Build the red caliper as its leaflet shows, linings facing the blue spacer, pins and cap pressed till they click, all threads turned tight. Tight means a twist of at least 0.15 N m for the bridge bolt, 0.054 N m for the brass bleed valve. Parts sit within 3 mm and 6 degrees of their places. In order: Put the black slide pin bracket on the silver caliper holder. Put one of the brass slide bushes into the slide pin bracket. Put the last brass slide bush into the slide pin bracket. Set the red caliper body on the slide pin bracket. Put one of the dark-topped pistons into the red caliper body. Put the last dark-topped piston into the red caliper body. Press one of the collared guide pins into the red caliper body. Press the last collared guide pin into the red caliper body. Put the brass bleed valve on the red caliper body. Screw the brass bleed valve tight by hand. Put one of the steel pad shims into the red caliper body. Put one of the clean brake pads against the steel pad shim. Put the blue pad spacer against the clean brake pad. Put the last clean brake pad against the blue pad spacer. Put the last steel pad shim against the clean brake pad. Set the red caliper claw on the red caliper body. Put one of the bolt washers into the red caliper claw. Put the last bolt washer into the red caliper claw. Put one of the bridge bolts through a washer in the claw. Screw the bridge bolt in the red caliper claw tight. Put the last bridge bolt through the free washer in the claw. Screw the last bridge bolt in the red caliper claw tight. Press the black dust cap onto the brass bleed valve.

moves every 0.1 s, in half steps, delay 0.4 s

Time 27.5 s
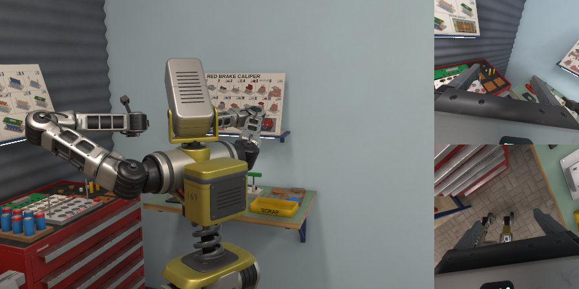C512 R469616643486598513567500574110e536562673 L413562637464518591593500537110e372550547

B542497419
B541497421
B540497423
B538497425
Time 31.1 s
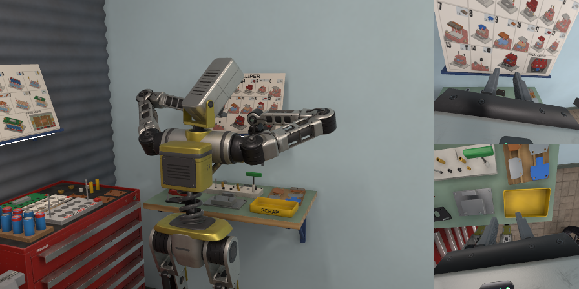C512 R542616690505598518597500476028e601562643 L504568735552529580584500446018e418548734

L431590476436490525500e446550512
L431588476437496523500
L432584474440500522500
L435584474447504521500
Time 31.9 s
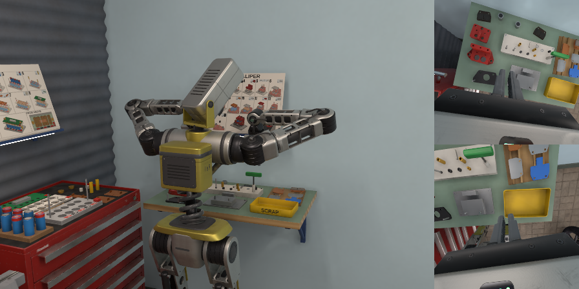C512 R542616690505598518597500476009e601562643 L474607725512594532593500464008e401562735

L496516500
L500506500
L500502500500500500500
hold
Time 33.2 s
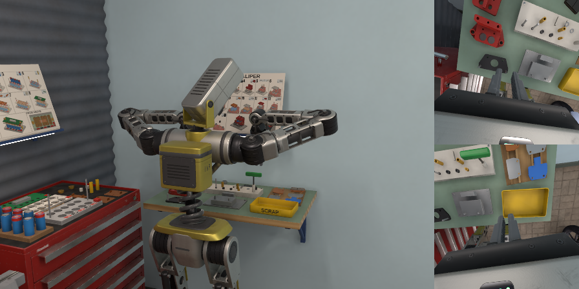C512 R545616690504598517597500474009e602564639 L467620722506598518596500472021e395569734

R531520494 L498526492498426499500e519502511
R513512498500502500500 L499526490498426499500e519504511
R503504499500502500500 L499526490498424499500e516504509
L500526491499424497500e512508507
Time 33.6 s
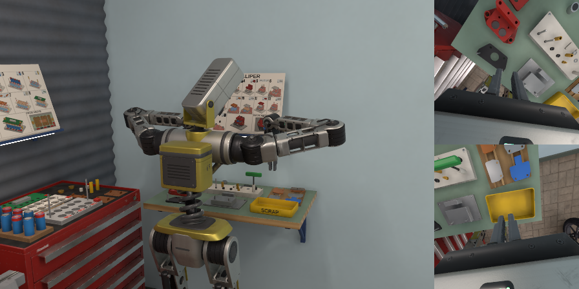C512 R560622687505599513593500464009e606572626 L466624720497599517598500518021e401569737

L500526491499426497500e509508505
L500524491499426497500
L500524491499426497500
L501524489500426500500
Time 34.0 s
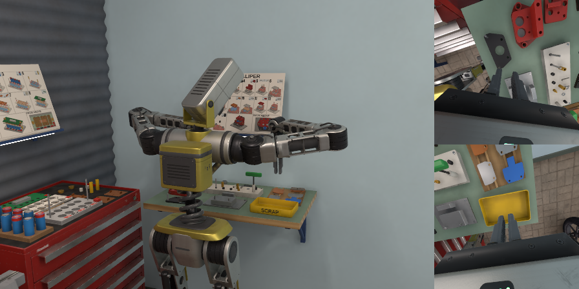C512 R564625686505599513593500462009e606574622 L466631718489599510569500572021e406570739

L500526491500426500500
L501526489501426498500
L501526489501424498500e496510500
L501528489500424500500e500510500
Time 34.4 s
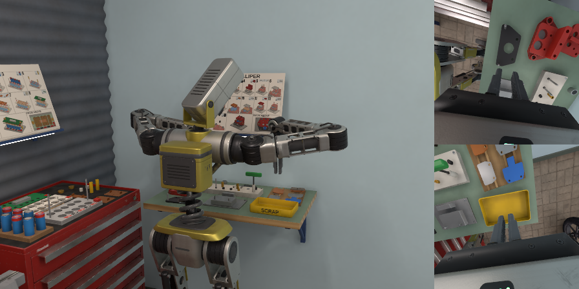C512 R564625686505599513593500463009e606574622 L466636716487599503522500598021e407572740

L505530491500426500500e495514502
L505534491500432500500e495518502
L502536492500440500500
L501532494500456500500
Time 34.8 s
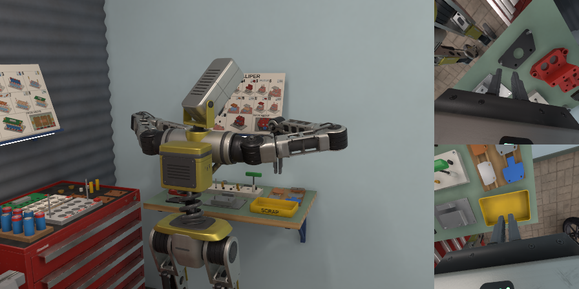C512 R564625686505599513593500463009e606574622 L466642714487599496467500594021e407575741

L500528496500474500500
L501516498500488500500
hold
L502500501
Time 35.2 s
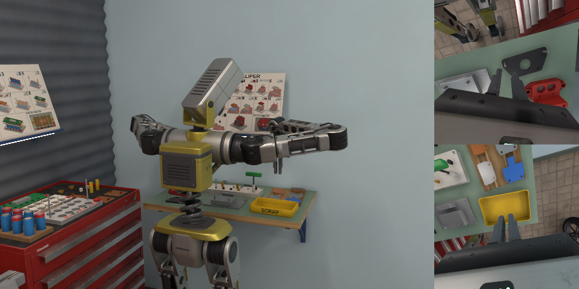C512 R564625686505599513593500463009e606574622 L467648712490599491431500572021e406578741

hold
hold
hold
L498514499
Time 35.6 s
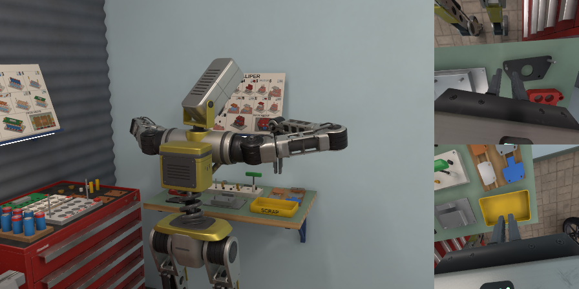C512 R564625686505599513593500463009e606574622 L467652711491599489422500563021e406581741

L496530498
L496534495
L496530495
L497530496
L497532496
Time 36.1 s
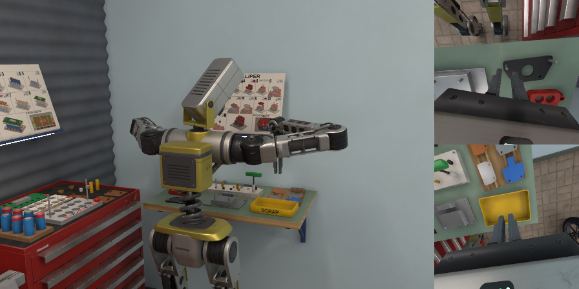C512 R564625686505599513593500463009e606574622 L467655711491599489422500563021e406582741

L497526496
L498518499501500498500
L498512499
hold
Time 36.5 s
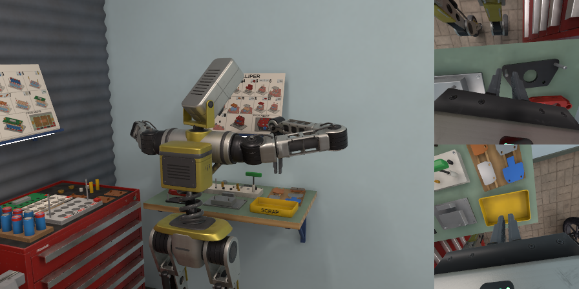C512 R564625686505599513593500463009e606574622 L466662710491599489422500563021e407586741

hold
L500500500500500500478
hold
hold
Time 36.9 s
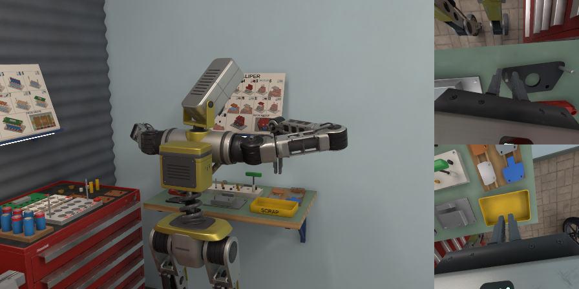C512 R564625686505599513593500463009e606574622 L466665710492599490422500563021e407588741

hold
hold
hold
L503484499500502500500
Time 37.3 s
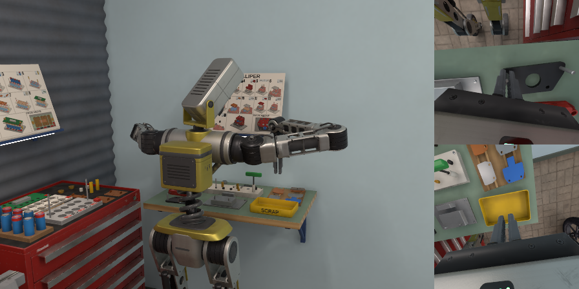C512 R564625686505599513593500463009e606574622 L466665710492599490422500563006e407588741

L506468501500510500500e507478504
L515460501500528500500e521468507
L523460499500546500500
L530464500500560500500
L529470502502568501500
L528476504502572501500
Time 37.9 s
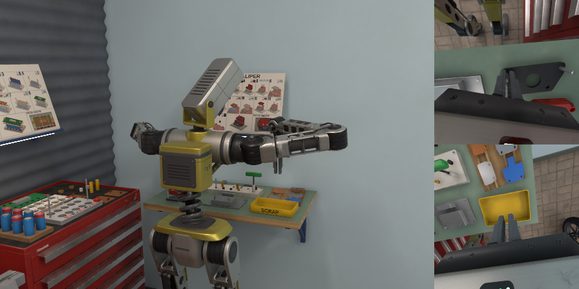C512 R564625686505599513593500463009e606574622 L466661710492599490424500565006e407586742

L525482504499572502500
L523486508499570502500
L521488507502570501500e532482504
L519490506502572501500e528482504
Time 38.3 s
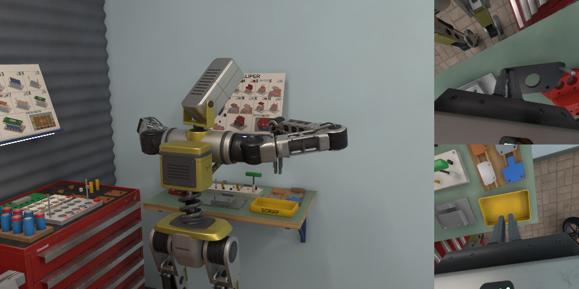C512 R564625686505599513593500463009e606574622 L473653710488599495463500593006e418580744

L519492508500572500500e520488502
L519494511500572500500e515490501
L519494508500572500500e516490500
L519494508502572501500e513492500
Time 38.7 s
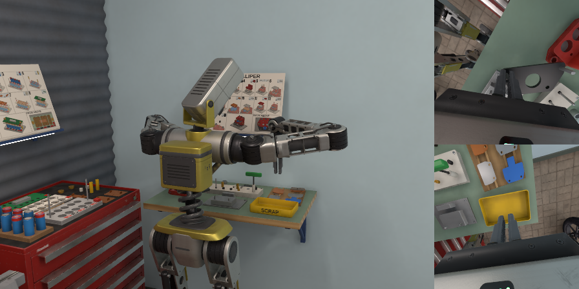C512 R564625686505599513593500463009e606574622 L478650712486599502515500599006e425577745

L519496508503572499500e509494500
L519498508501572498500e502494501
L517498507500572500500e503494499
R500500500 L519498508500572500500e504494497
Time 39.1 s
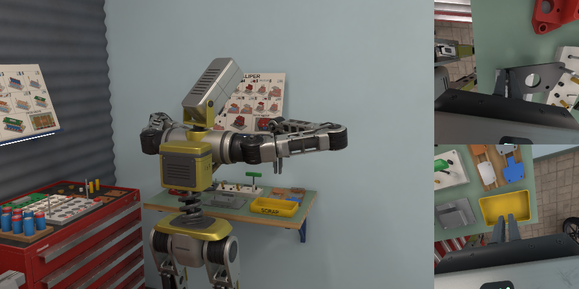C512 R564625686505599513593500463009e606574622 L482649713489599508563501578006e429575745

L519496508500572500500e498494499
L519498506500572500500e495496502
L519500506501572498500e493496501
L519502506501572498500
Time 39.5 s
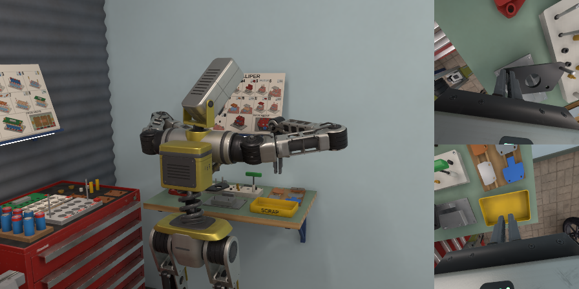C512 R564625686505599513593500463009e606574622 L485649715495599513594500535006e430574745

L520500504500572500500
L519502503500566500500
L516506504498558499500
L511510504498542499500
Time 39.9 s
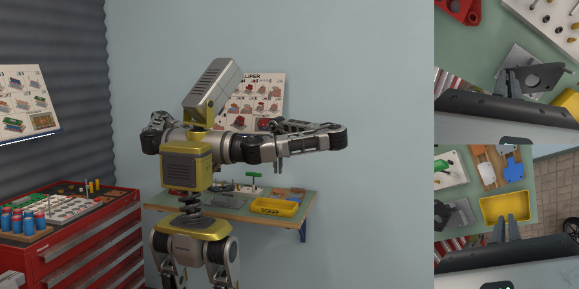C512 R564625686505599513593500463009e606574622 L489649716501599514599500489006e429574745

L508512502500526500500
L504508500500512500500
L503502499500504500500
hold
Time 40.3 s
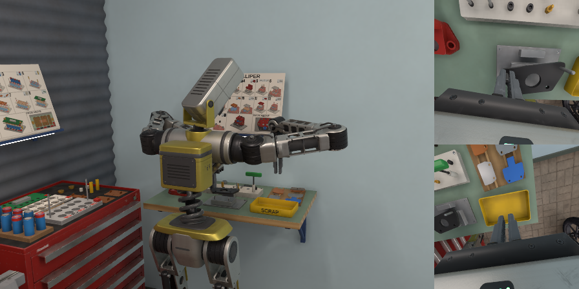C512 R564625686505599513593500463009e606574622 L493650717508599511580500440006e428575745

hold
hold
hold
hold
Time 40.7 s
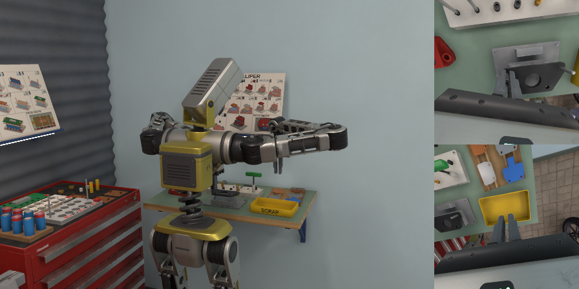C512 R564625686505599513593500463009e606574622 L494652717509599510575500434006e429575745

L500502500498502499500
L498506499
L497508501
L500510500
L500510500
L501510498
L500510500
L500510500
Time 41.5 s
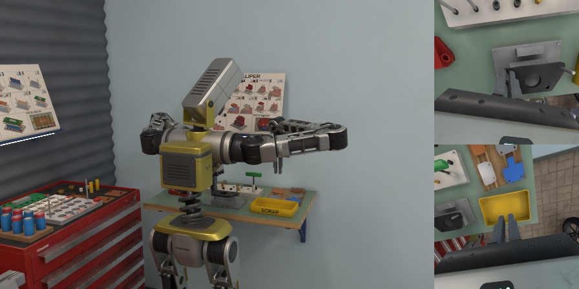C512 R564625686505599513593500463009e606574622 L494653718509599510574500433006e429576745

L500510500
L501512498
L501508498
hold
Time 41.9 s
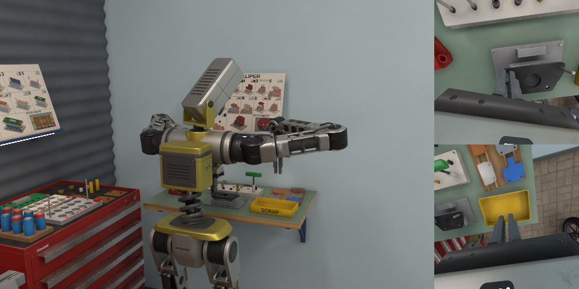C512 R564625686505599513593500463009e606574622 L494655717509599510574500433006e429578745

L498502499
hold
hold
L500498500
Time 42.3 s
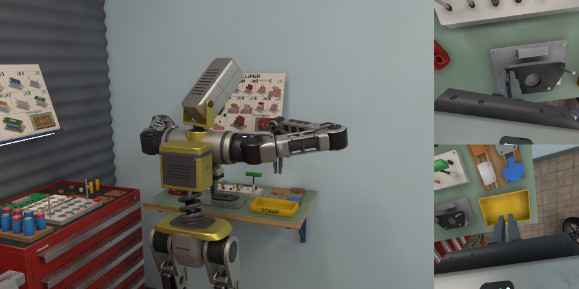C512 R564625686505599513593500463009e606574622 L494657717509599510574500433006e429579745

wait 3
L500500500500500500510
L500500500500500500504
hold
hold
L500496500
L500482500
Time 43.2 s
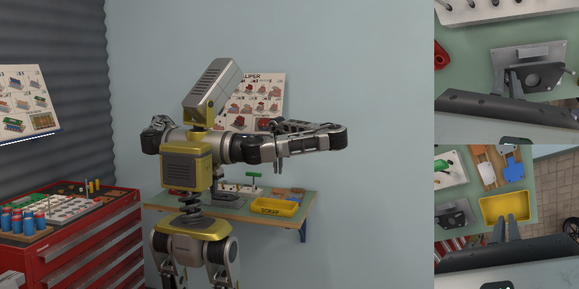C512 R564625686505599513593500463009e606574622 L494657717509599510574500433010e430579745

L500470500
L500464500
L502466505
L507472517503496499500
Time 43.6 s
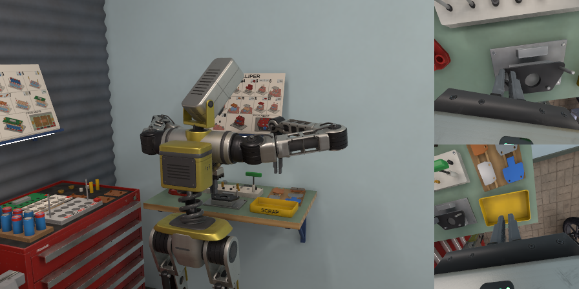C512 R564625686505599513593500463009e606574622 L494655718509599510574500433010e429578745

L516478538505490496500
L526484564508482493500
L535490587509476491500
L539494601510472494500
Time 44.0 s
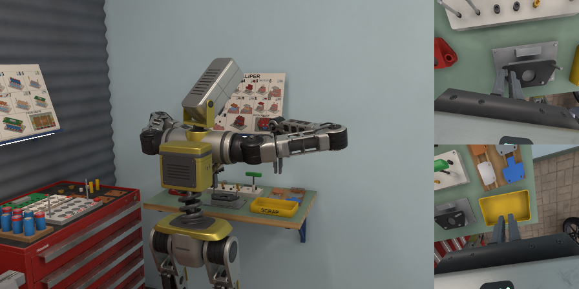C512 R564625686505599513593500463009e606574622 L494648719509599511575500434010e428574745

L537498604509470496512e518496501
L523502599507472495500e513502500
L510510583506476497500
L498518554503486499500
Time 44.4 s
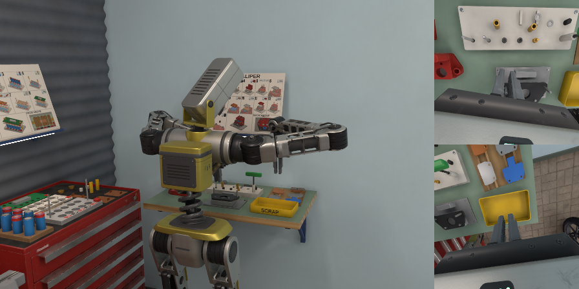C512 R564625686505599513593500463009e606574622 L500646733512598517583500445010e427574745

L495518527
L496510511
L498504504
L500502500500498500500
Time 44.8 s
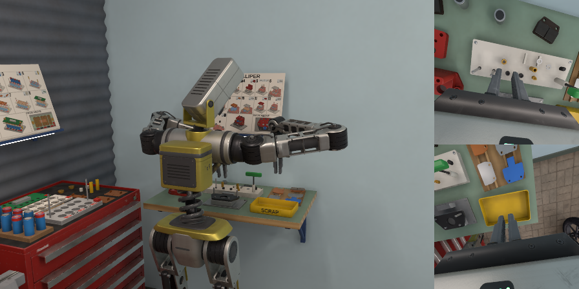C512 R564625686505599513593500463009e606574622 L504648753510597523592500462022e429575745

hold
L500500500
hold
hold
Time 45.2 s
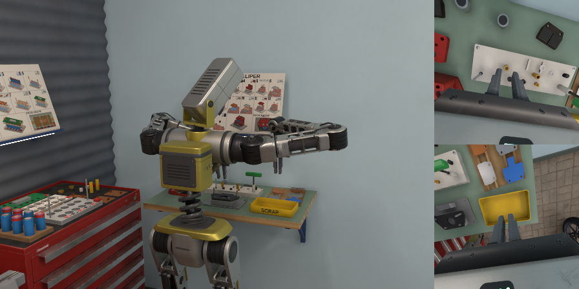C512 R564625686505599513593500463009e606574622 L504649755510597523592500462022e429576745

L502514505
L502528508
L502532508
L502528508
L503526506
L502522505
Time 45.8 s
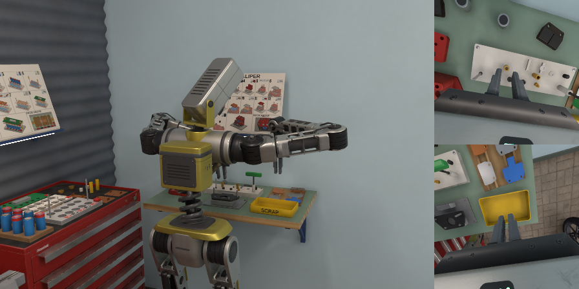C512 R564625686505599513593500463009e606574622 L504651755509597523593500463022e430578745

L503514504
L501504503501500498500
L500500500
hold
